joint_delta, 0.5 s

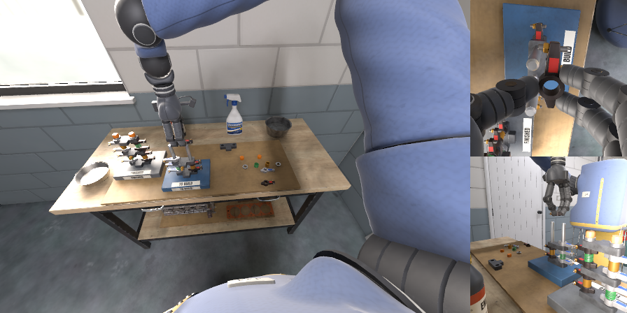R joints 124 15 -109 112 -69 27 14, 645 57 272, 0 0 -100, -99 15 0, 16, tips 0 -20 176, 15 19 178, -15 18 178. Torso joints 698. Base. Head -15 45. Camera 135 -25 656, 67 -18 -72, -26 -97 0

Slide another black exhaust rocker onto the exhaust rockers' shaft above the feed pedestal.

R486510483489507480462485t500509496i500492498m500493498 B500500500
